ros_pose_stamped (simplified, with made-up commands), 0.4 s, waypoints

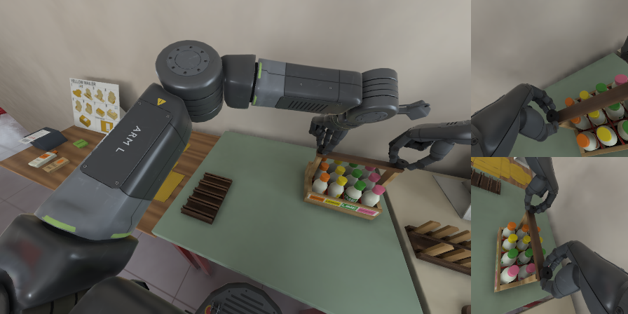R 544 -290 197, 0 0 -100, 60 80 0, 21, tips 15 29 125, 24 65 126, 6 65 125, -10 40 61, -21 40 55. L 540 -90 198, 0 0 -100, -98 -19 0, 22, tips 15 -29 124, 24 -65 125, 6 -66 125, -10 -40 62, -21 -40 56. Base. Camera 103 27 513, 67 27 -69, 35 -94 -2
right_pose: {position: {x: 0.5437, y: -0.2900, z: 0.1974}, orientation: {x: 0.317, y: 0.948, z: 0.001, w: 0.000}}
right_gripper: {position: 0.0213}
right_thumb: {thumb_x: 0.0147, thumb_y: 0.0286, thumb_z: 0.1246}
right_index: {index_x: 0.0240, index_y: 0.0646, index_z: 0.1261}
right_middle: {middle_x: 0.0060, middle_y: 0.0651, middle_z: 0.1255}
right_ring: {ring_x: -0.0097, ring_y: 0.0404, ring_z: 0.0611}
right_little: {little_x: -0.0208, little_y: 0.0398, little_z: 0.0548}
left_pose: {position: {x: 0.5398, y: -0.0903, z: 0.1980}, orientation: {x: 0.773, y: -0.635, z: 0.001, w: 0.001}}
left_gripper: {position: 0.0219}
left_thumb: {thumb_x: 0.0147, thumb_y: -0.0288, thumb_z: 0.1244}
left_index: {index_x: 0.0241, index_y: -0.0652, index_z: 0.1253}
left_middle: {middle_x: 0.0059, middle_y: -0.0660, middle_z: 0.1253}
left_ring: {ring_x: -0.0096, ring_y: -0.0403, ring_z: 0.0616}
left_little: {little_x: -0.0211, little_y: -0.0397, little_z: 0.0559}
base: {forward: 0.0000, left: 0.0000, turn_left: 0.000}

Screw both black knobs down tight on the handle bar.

right_pose: {position: {x: 0.5436, y: -0.2890, z: 0.1970}, orientation: {x: 0.630, y: 0.776, z: -0.001, w: -0.001}}
right_gripper: {position: 0.0066}
right_thumb: {thumb_x: 0.0153, thumb_y: 0.0353, thumb_z: 0.1231}
right_index: {index_x: 0.0240, index_y: 0.0613, index_z: 0.1255}
right_middle: {middle_x: 0.0061, middle_y: 0.0629, middle_z: 0.1251}
right_ring: {ring_x: -0.0098, ring_y: 0.0413, ring_z: 0.0593}
right_little: {little_x: -0.0204, little_y: 0.0399, little_z: 0.0545}
left_pose: {position: {x: 0.5395, y: -0.0901, z: 0.1978}, orientation: {x: 0.499, y: -0.866, z: 0.001, w: 0.003}}
left_gripper: {position: 0.0072}
left_thumb: {thumb_x: 0.0153, thumb_y: -0.0345, thumb_z: 0.1227}
left_index: {index_x: 0.0235, index_y: -0.0614, index_z: 0.1244}
left_middle: {middle_x: 0.0058, middle_y: -0.0639, middle_z: 0.1244}
left_ring: {ring_x: -0.0096, ring_y: -0.0408, ring_z: 0.0604}
left_little: {little_x: -0.0209, little_y: -0.0402, little_z: 0.0546}
base: {forward: -0.0001, left: 0.0000, turn_left: 0.000}
